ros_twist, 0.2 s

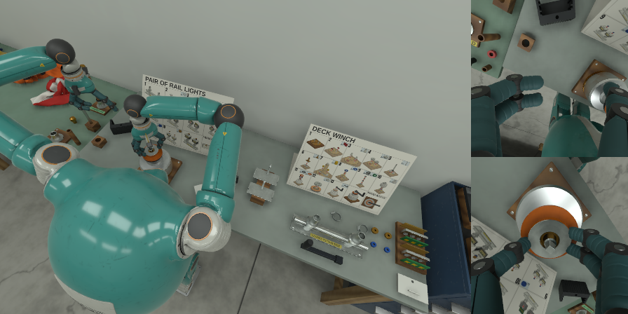R 291 133 168, 0 1 -100, -77 64 1, 44, tips 0 -32 145, 12 30 146, -12 28 146. L 313 377 263, 0 0 -100, 42 -91 1, 77, tips 0 79 144, 12 -15 131, -12 -15 130. Base. Camera -119 -320 954, 54 14 -83, 37 -93 9

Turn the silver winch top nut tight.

right_twist: {linear: {x: 0.002, y: 0.000, z: 0.000}, angular: {x: 0.00, y: 0.00, z: -0.13}}
right_gripper: {position: 0.029}
right_thumb: {thumb_x: 0.000, thumb_y: 0.000, thumb_z: 0.000}
right_index: {index_x: 0.000, index_y: 0.000, index_z: 0.000}
right_middle: {middle_x: 0.000, middle_y: 0.000, middle_z: 0.000}
left_twist: {linear: {x: 0.000, y: 0.000, z: 0.000}, angular: {x: 0.00, y: 0.00, z: 0.00}}
left_gripper: {position: 0.077}
left_thumb: {thumb_x: 0.000, thumb_y: 0.000, thumb_z: 0.000}
left_index: {index_x: 0.000, index_y: 0.000, index_z: 0.000}
left_middle: {middle_x: 0.000, middle_y: 0.000, middle_z: 0.000}
cmd_vel: {linear: {x: 0.000, y: 0.000}, angular: {z: 0.00}}
